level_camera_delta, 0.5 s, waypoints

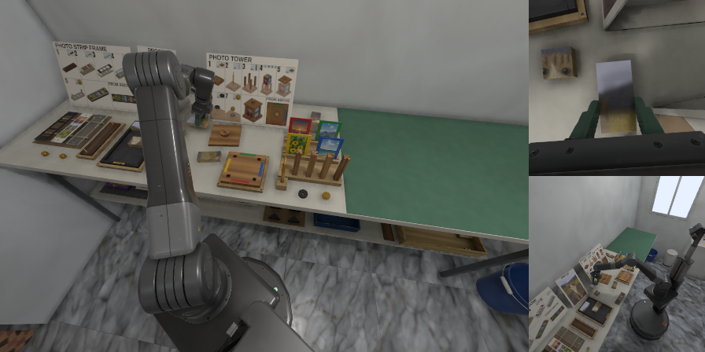R -312 602 783, -35 93 10, 28 0 96, 48. Camera 646, 0 81 59, 100 0 0

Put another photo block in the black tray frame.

R433443476497551494492
